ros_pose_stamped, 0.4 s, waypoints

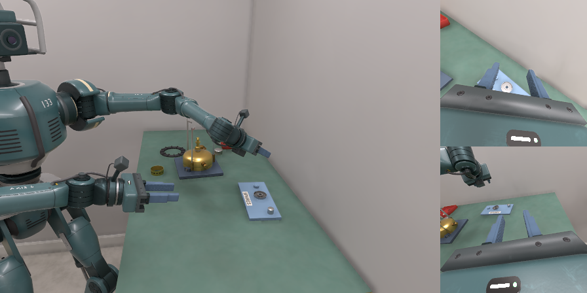R 562 97 202, 58 79 -20, 81 -59 0, 40. L 638 475 204, 30 79 -53, 93 -36 0, 59. Base. Camera 979 -375 590, -47 79 -38, 85 52 4
right_pose: {position: {x: 0.5616, y: 0.0967, z: 0.2023}, orientation: {x: -0.692, y: -0.351, z: -0.562, w: 0.286}}
right_gripper: {position: 0.0398}
left_pose: {position: {x: 0.6378, y: 0.4750, z: 0.2039}, orientation: {x: -0.720, y: -0.496, z: -0.399, w: 0.275}}
left_gripper: {position: 0.0590}
base: {forward: 0.0000, left: 0.0000, turn_left: 0.000}

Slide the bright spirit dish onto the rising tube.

right_pose: {position: {x: 0.5610, y: 0.0974, z: 0.2027}, orientation: {x: -0.692, y: -0.351, z: -0.562, w: 0.285}}
left_pose: {position: {x: 0.6372, y: 0.4757, z: 0.2041}, orientation: {x: -0.720, y: -0.496, z: -0.399, w: 0.274}}
base: {forward: 0.0050, left: -0.0060, turn_left: 0.000}
